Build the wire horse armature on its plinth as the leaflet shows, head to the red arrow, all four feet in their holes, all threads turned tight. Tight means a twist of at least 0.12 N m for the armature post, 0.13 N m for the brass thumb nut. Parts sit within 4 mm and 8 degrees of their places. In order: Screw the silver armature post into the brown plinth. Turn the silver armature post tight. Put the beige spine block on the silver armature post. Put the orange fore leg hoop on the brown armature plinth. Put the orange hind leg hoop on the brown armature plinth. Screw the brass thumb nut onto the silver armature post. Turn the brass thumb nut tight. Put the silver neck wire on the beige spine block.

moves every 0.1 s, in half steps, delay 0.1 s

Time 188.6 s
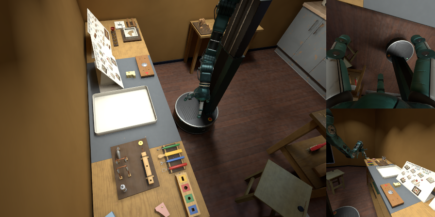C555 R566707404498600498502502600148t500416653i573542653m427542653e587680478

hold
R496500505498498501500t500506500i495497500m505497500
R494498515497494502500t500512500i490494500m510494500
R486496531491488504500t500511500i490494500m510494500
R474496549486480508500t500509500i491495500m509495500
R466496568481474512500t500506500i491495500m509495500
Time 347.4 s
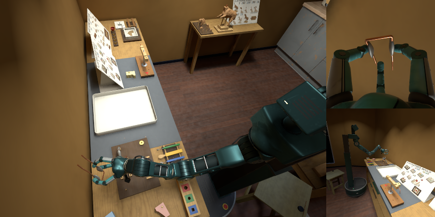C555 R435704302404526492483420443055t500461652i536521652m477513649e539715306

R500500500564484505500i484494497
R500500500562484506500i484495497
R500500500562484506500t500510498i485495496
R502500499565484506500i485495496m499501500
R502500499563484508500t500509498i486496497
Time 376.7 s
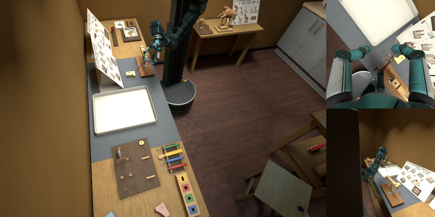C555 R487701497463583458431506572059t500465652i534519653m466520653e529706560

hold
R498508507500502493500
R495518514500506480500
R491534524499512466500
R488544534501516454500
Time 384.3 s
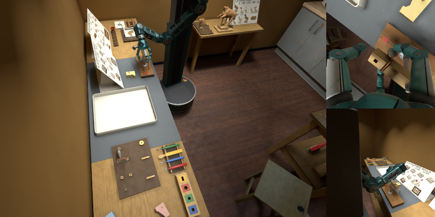C555 R477728534519592467476537590074t500453652i538522652m461522652e520708584

Rt500498500i504502500m496502500
hold
Rt500498500
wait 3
R500488500t500495500i505503500m496503500
R500474500
R500456500498500501500
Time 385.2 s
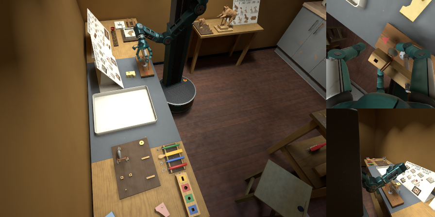C555 R477727534519592467476537590082t500451652i542525652m457525652e520708584

R500442497498500504500
R496436491496504515500
R493444480493506528500
R484460462490508543500
R472478443488510554500
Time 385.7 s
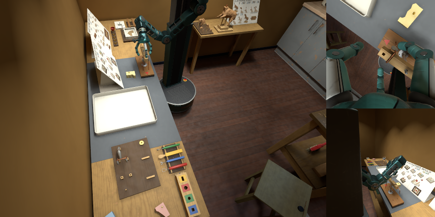C555 R476712532507593464474537589091t500446652i547527652m453527652e518705582

R463494428492510553500
R456506418499508546500
R456514421506506531500
R459516428512506519500
R468512447513504510500
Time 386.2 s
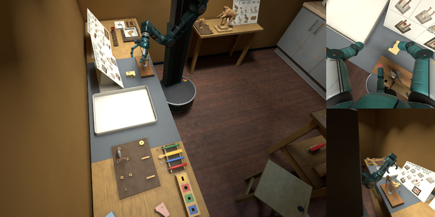C555 R465711512466586462466527590091t500446652i547527652m453527652e524708573

R480508467509502506500
R492504486504502502500
R499500496
hold
hold
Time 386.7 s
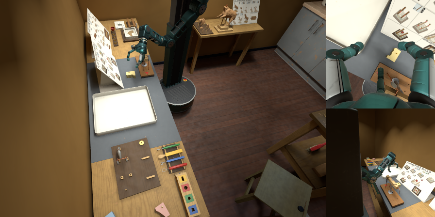C555 R459712504461586469468519593091t500446652i547527652m453527652e523704566

hold
B502500499
B507500497
B512500495
B517500494
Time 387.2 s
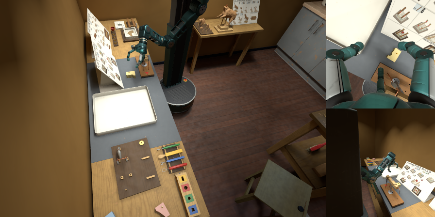C555 R460712504460586469468519593091t500446652i547527652m453527652e523704565

B522500493
B527500491
B532500489
B536500487
B540499486
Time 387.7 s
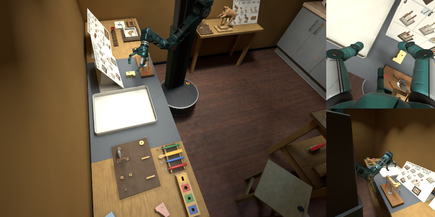C555 R463712494459586470471519594091t500446652i547527652m453527652e528704555

B545499485
B548499485
B552499484
B556499482
B558499482
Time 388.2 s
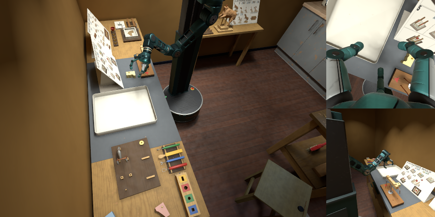C555 R468712477458586473477519595091t500446652i547527652m453527652e536704535

B561499480
R498500501 B565499479
B567499478
B568498477
B570498476
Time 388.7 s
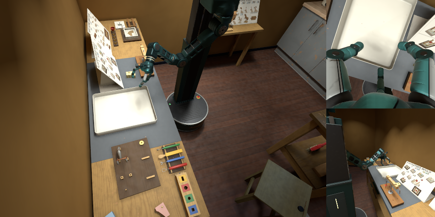C555 R472712457456586476484519597091t500446652i547527652m453527652e545704507

B572498477
B573498478
B573498477
B573498477
B574498476
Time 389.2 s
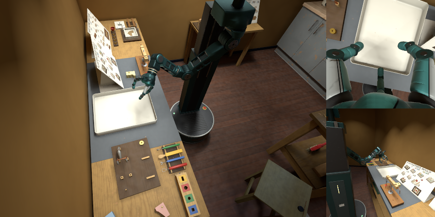C555 R475712428454586481494519598091t500446652i547527652m453527652e552704474

B573498477
B572498477
B571499478
B570499478
B568498477
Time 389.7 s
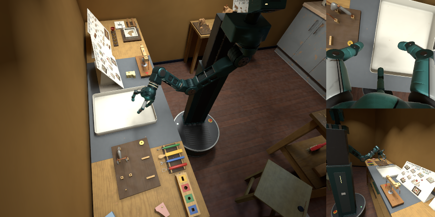C555 R476712400452586485503519598091t500446652i547527652m453527652e557704439

B566498477
B564499480
B562499481
B558499480
B555499482
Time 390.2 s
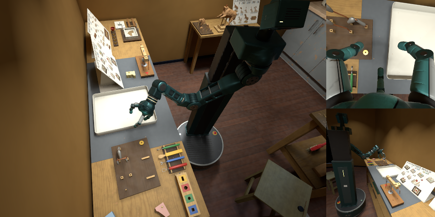C555 R474713377451586489511519598091t500446652i547527652m453527652e558704408

R501500502 B552499483
R500500500 B548499484
B544499486
B540499488
B536499489
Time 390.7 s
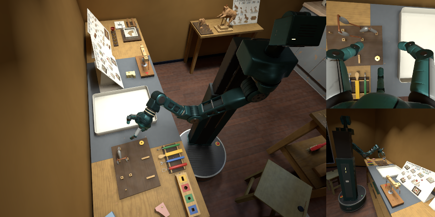C555 R472713359450586492517519597091t500446652i547527652m453527652e558704384

B531499491
B526500493
B522500494
B517500494
B512500495
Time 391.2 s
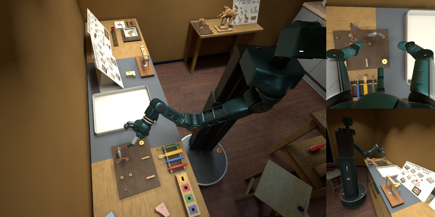C555 R470713349450586494520519596091t500446652i547527652m453527652e556704370

B507500496
hold
hold
hold
hold
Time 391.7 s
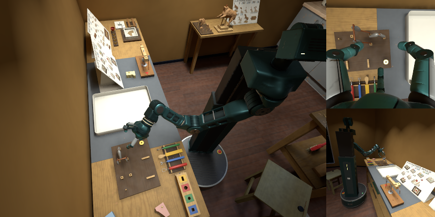C555 R470713347450586494521519596091t500446652i547527652m453527652e556704367

hold
R496502491498506504500
R491502484495516506500
R483504470490528510500
R475508456487538510500
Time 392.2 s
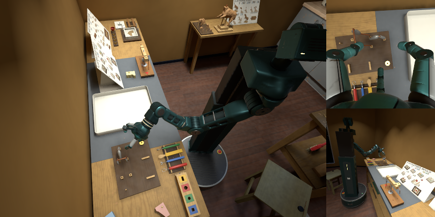C555 R468713345447585496529522593091t500446652i547527652m453527652e557705365

R469510446486546501500
R465508444488552491500
R468506447494548482500
R472504456498542474500
R478502467501536474500
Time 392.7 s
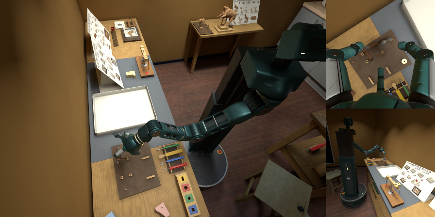C555 R460716332455589510567526570091t500446652i547527652m453527652e555702352

R485500476503528478500
R492500483504518485500
R496498491504510492500
hold
hold
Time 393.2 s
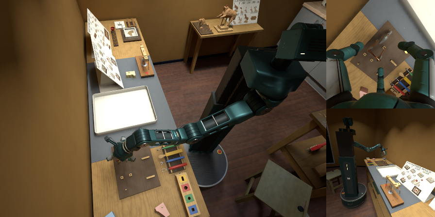C555 R457716327473594520582512556091t500446652i547527652m453527652e547687344

R501500502500500500500
hold
R500500500
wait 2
R500510500
R500524500t500503500i497499500m503498500
R500542500t500505500i496497500m505497500
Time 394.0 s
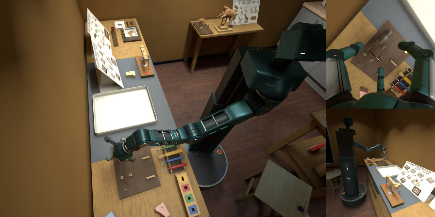C555 R457717327473594520582512556091t500446652i547527652m453527652e547687344

R500552500t500505500
R500550500t500504500i496497500m504498500
R500542500t500504500i495497500m505497500
R500526500t500501500i498499500m501499500
R500514500t500503500i496498500m504498500
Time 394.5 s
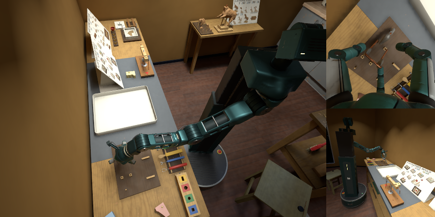C555 R457729327473594520582512556079t500452652i542524652m459524652e549690344

R500506500t500499500i501500500m499501500
hold
Rt500499500
Rt500505500i496498500m504498500
Rt500509500
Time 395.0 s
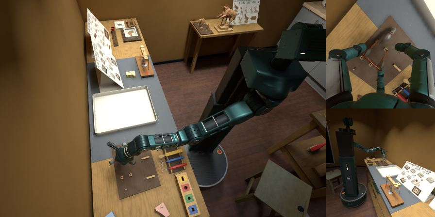C555 R457731327473594520582512556077t500453652i541524652m459523652e549691344

Rt500505500
Rt500499500i496498500m499500500
Ri496498500
Rt500499500i496498500
Rt500506499i496498499m506496499
Rt500510498i491495497m512493497
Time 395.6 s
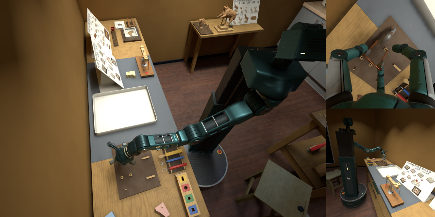C555 R457731327473594520582512556070t500456652i534520652m461523652e549691344

Rt500513497i488493496m516491496
hold
Rt500513498i493496499m516491497
hold
hold
